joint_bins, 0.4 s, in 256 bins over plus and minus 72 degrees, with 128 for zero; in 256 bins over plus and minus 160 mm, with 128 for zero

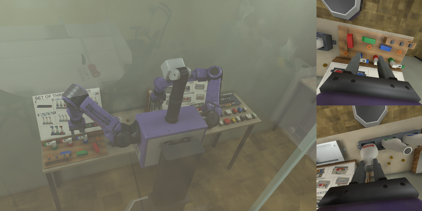R joints 124 31 59 115 -45 -80 93, 421 -83 262, 1 1 -100, -3 100 1, 25. L joints 161 38 -24 120 -38 -39 16, 370 443 173, 0 0 -100, -3 100 0, 50. Torso joints 823. Base. Camera -717 455 1361, 68 -33 -65, -34 -93 12

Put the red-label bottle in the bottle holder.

128 129 128 129 128 128 128 1 128 128 128 129 128 128 128 136 128 128 128 128
